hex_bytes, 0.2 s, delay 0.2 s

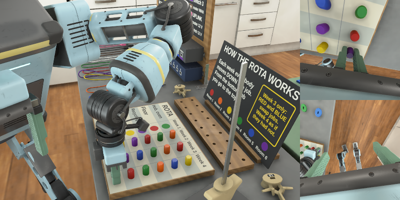R -207 265 274, 0 100 0, -69 0 -72, 110. L -95 530 514, 0 100 0, 28 0 -96, 16. Base. Camera 1307, -1 51 86, 100 1 0

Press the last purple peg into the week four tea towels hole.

8008008008008008000008008008007FD8078007C9800800800
